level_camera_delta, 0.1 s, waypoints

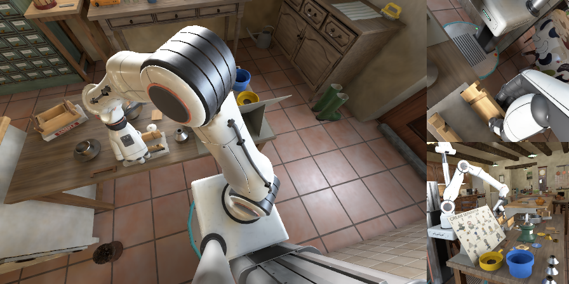R -330 651 307, -28 93 24, 47 35 -81, 8, tips 22 54 175, 33 86 176, 8 81 177, -14 61 80, -31 59 72. Base. Camera 739, 0 88 47, 100 0 0

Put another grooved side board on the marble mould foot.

R501509499500500500493t498510496i500496499m500493497r500500500l501500500 B500500500
